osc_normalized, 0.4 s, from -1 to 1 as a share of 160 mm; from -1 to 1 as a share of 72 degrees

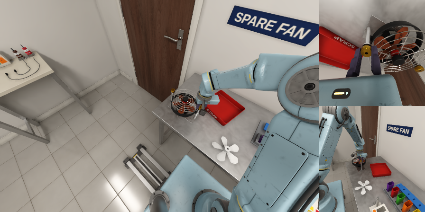R 399 307 132, -1 0 -100, -64 77 0, 23. Camera -8 232 660, 42 38 -83, 67 -74 0

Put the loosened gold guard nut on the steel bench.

[-0.019, -0.057, 0.005, 0.003, -0.005, 0.688, 1.00]
